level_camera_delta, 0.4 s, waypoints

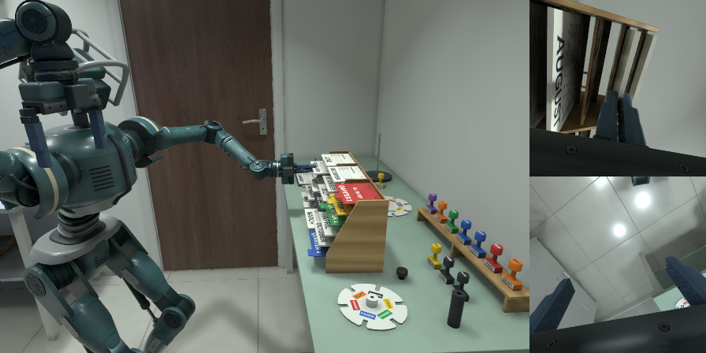R -345 147 590, 0 100 0, 33 0 94, 110. L 167 409 1233, 100 -1 -4, -1 -100 0, 4. Base. Camera 594, -1 33 94, 100 4 0

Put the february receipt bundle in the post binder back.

R500500500 L412498513500500500496 B500500500
